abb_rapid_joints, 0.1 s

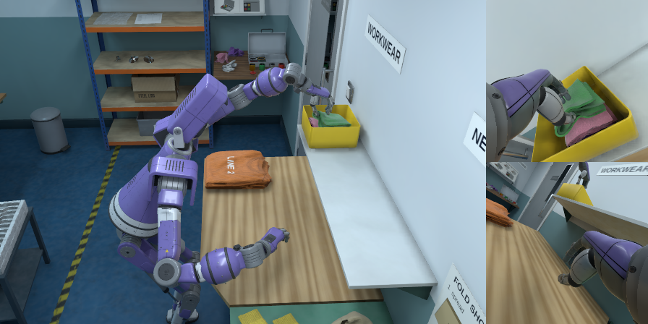R joints 18 54 15 110 110 -53 -55, 464 -273 953, 37 44 -82, 52 63 57, 28, tips 15 25 125, 21 69 125, 4 68 125, -13 69 122. L joints 143 22 -76 54 70 -81 30, 689 150 1298, 20 0 -98, -98 0 -20, 29, tips 15 -25 124, 21 -68 125, 4 -68 125, -13 -69 121. Torso joints 415. Base. Camera 262 -1467 2141, 4 83 -56, 100 -5 1
T_ROB_R: MoveAbsJ [17.6,53.6,15.5,110.3,110.3,-53.0,-55.1], vmax, fine, tool0;
T_ROB_R: g_MoveTo 28.4;
T_ROB_R: Set_thumb [15.1,25.1,124.5];
T_ROB_R: Set_index [20.7,68.6,125.2];
T_ROB_R: Set_middle [4.2,68.3,125.0];
T_ROB_R: Set_ring [-12.5,68.6,121.7];
T_ROB_L: MoveAbsJ [142.8,22.3,-76.5,53.6,70.5,-81.0,30.2], vmax, fine, tool0;
T_ROB_L: g_MoveTo 28.6;
T_ROB_L: Set_thumb [14.7,-24.7,123.9];
T_ROB_L: Set_index [20.6,-68.5,125.1];
T_ROB_L: Set_middle [3.7,-68.1,124.9];
T_ROB_L: Set_ring [-12.6,-68.9,121.2];
Set_torso [415.2];
Set_base [0.0,0.0,0.0];

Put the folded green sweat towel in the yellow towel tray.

T_ROB_R: Set_thumb [15.1,24.9,124.5];
T_ROB_R: Set_middle [4.2,68.9,125.2];
T_ROB_R: Set_ring [-12.5,68.8,121.8];
T_ROB_L: MoveAbsJ [143.0,22.2,-76.4,53.3,70.8,-81.6,29.9], vmax, fine, tool0;
T_ROB_L: g_MoveTo 28.7;
T_ROB_L: Set_thumb [14.9,-25.0,123.9];
T_ROB_L: Set_index [20.6,-68.6,124.7];
T_ROB_L: Set_middle [3.7,-68.1,125.0];
